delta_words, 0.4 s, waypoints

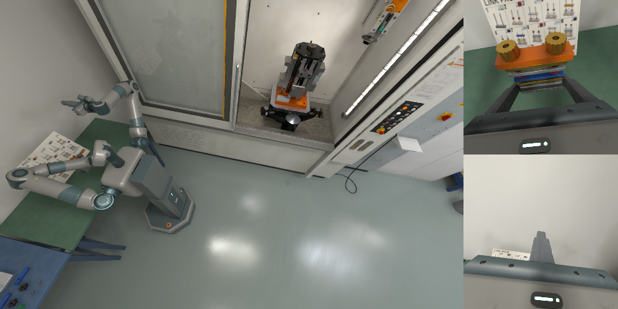R -1022 786 834, -98 5 18, 18 0 98, 0. L -1141 1285 638, -74 66 16, 21 0 98, 110. Base. Camera 1460, 5 85 52, 100 -5 0

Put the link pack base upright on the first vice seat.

R right 1 open 1 L left 16 up 172 near 44 tipleft 1 close 25 B500500500
